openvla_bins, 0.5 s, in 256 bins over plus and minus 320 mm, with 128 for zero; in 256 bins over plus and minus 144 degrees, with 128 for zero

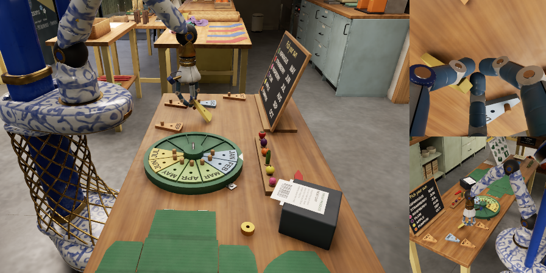R -59 -130 1146, 1 87 50, -35 -46 81, 6, tips 0 -12 146, 9 5 145, -9 5 145. Base. Camera 527, 0 -87 -50

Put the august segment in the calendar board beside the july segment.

143 122 121 128 128 128 18 128 127 128 129 128 128 127 128 128 128 128 128
